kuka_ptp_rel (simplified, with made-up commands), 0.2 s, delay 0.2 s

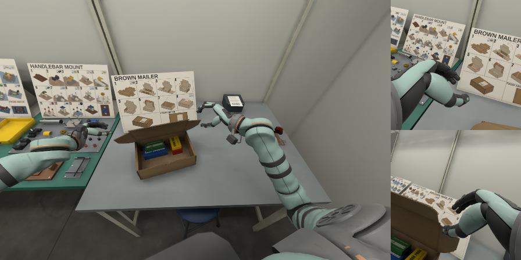R joints 10 31 7 133 60 -57 42, 478 -212 1056, 52 58 -62, 78 -5 62, 40, tips 12 13 104, 18 66 105, 4 66 105. L joints 64 58 -69 96 32 -34 139, 628 135 970, 32 -75 -57, -92 -39 0, 35, tips 13 -16 104, 18 -63 105, 4 -64 105. Torso joints 263. Base. Head -22 40. Camera 126 -32 1392, 64 -29 -71, -37 -93 4

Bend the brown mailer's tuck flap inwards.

R: PTP_REL {A1 4.65, A2 -4.49, A3 -6.24, A4 2.43, A5 -10.49, A6 -11.94, A7 7.30}
R: GRIP(33.7)
R: SET_thumb({thumb_x 0.4, thumb_y 3.7, thumb_z 0.0})
R: SET_index({index_x 0.0, index_y -1.9, index_z 0.0})
R: SET_middle({middle_x -0.1, middle_y -1.9, middle_z 0.0})
L: PTP_REL {A1 0.02, A2 -0.04, A3 0.01, A4 0.06, A5 0.00, A6 -0.14, A7 0.05}
